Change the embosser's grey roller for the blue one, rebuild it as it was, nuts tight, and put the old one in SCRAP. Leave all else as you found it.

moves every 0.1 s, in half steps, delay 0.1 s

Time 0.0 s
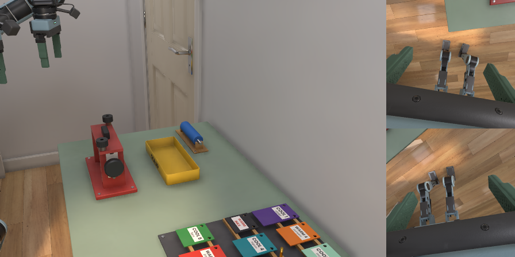C525 R387571455500600500501500400110e352525387 L393578542500600500501500400110e370535614

hold
B502498501
B508493502
B516487504
B523481507
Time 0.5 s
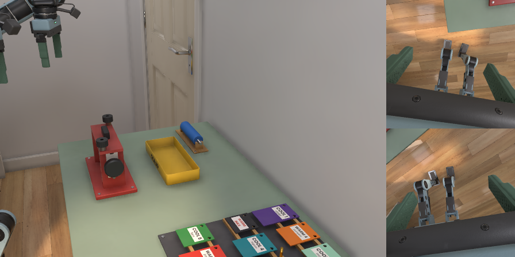C525 R390571454501600500502500400110e356524385 L396577540500600500501500400110e372535611

B530475509
B536470510
B539467511
B541466511
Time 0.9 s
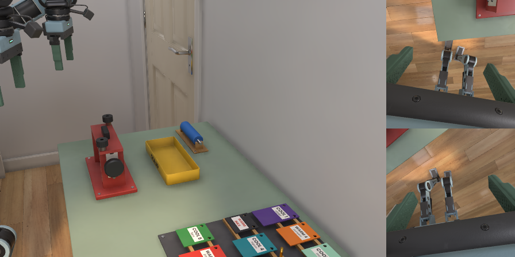C525 R407571444500600500505500400110e375524375 L410578531500600500504500400110e384535602

B541466511
B541466512
B537469511
B533473509
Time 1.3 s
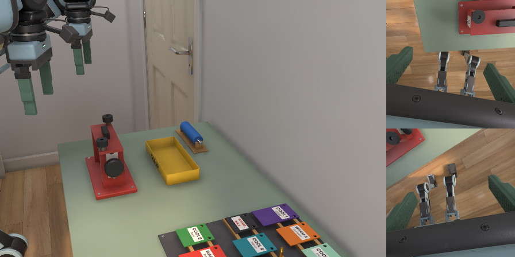C525 R424572435500600500508500400110e391525366 L425578522500600500507500400110e395535593

B528477508
B521483506
B512489504
B505495501
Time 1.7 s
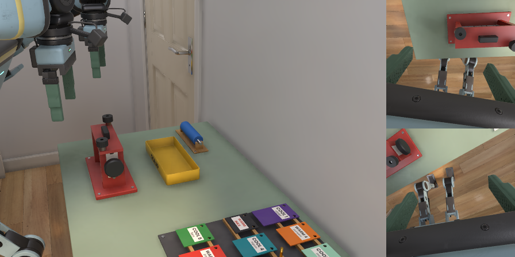C525 R438572428500600500510500401110e409525358 L436578515499600501509501400110e406535585

hold
hold
hold
hold
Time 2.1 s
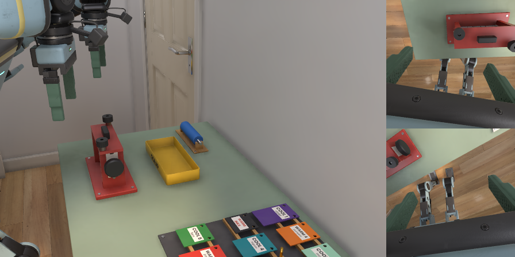C525 R437571429500600500510500401110e409525358 L436578515500600500509500400110e406535585

hold
hold
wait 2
R500500497500502500500
R502498493500506500500
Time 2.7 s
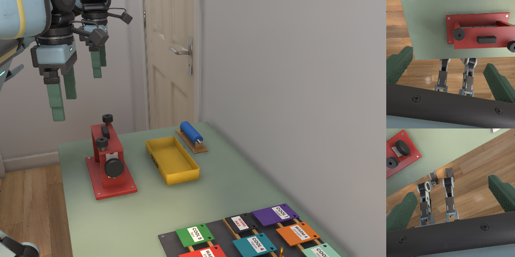C525 R437571428500600500510500401110e409525358 L436578515500600500509500400110e406535585

R503496490499508498500
R504496485499512498500
R505496479500516497500e482496489
R507494475500520497500e476494485
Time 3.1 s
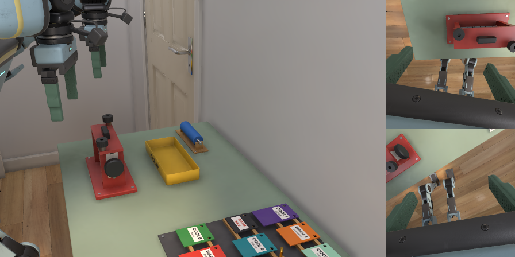C525 R438571426501600500503500400110e406524356 L436578515500600500509500400110e406535585

R506492471500522497500e475494483
R506492468500526497500e474496482
R505492464502530496500e470498480
R506492461502534496500e466500478
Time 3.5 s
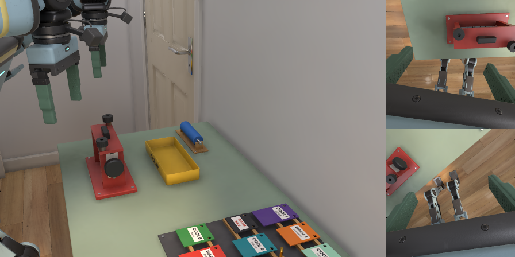C525 R439569420503600500487500401110e402523353 L436578515500600500509500400110e406535585

R505490456502536496500e463500477
R504490452502538496500e462502476
R503490450505540496500e460506473
R500492450506542498500e459510471
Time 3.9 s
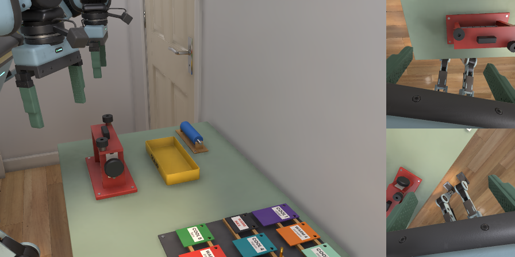C525 R440567411506600501462503408110e394524348 L436578515500600500509500400110e406535585

R499494448509544498500e459514471
R498496447509548498500e456518471
R495498446512548499500e456522471
R493500448513548500500e456526471
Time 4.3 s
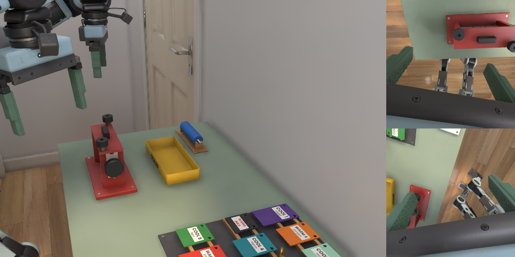C525 R440566399508599506430510429110e383528340 L436578515500600500509500400110e406535585

R491502452514550502500e459530471
R491508454515550504500e463536473
R492512459517548502500e465540473
R493516463519548506500e468544474
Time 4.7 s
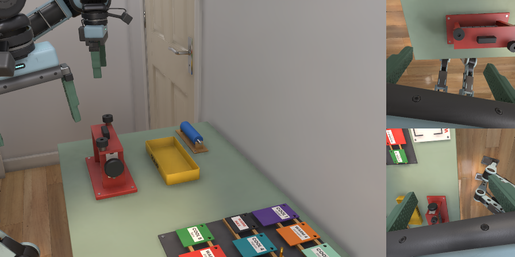C525 R438567389510599514410515460110e374536334 L436578515500600500509500400110e406535585

R493518468520548507500e475548476
R494520475522546509500e479554478
R496522481521544512500e486556481
R498526487522540513500e494556485
